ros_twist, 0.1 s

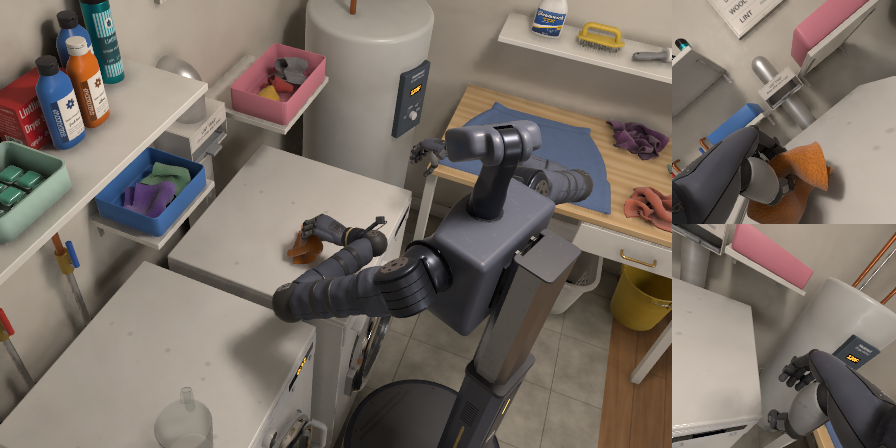R 459 -376 986, 22 11 -97, 97 -15 21, 42, tips 15 19 124, 21 75 125, 4 75 125, -13 76 122, -27 78 109. L 517 42 924, 58 17 -80, -78 -19 -60, 12, tips 16 -34 124, 21 -62 126, 4 -60 126, -13 -56 122, -28 -57 109. Base. Camera -346 933 2224, 46 -53 -71, -71 -70 6

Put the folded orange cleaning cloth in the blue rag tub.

right_twist: {linear: {x: 0.000, y: 0.000, z: 0.000}, angular: {x: 0.00, y: 0.00, z: 0.00}}
right_gripper: {position: 0.042}
right_thumb: {thumb_x: 0.000, thumb_y: 0.000, thumb_z: 0.000}
right_index: {index_x: 0.000, index_y: 0.000, index_z: 0.000}
right_middle: {middle_x: 0.000, middle_y: 0.000, middle_z: 0.000}
right_ring: {ring_x: 0.000, ring_y: 0.000, ring_z: 0.000}
right_little: {little_x: 0.000, little_y: 0.000, little_z: 0.000}
left_twist: {linear: {x: 0.071, y: 0.096, z: 0.153}, angular: {x: 0.19, y: -0.32, z: 0.02}}
left_gripper: {position: 0.000}
left_thumb: {thumb_x: 0.000, thumb_y: 0.000, thumb_z: 0.000}
left_index: {index_x: 0.008, index_y: 0.019, index_z: -0.001}
left_middle: {middle_x: 0.000, middle_y: 0.000, middle_z: 0.000}
left_ring: {ring_x: 0.000, ring_y: 0.000, ring_z: 0.000}
left_little: {little_x: 0.000, little_y: 0.000, little_z: 0.000}
cmd_vel: {linear: {x: 0.000, y: 0.000}, angular: {z: 0.00}}
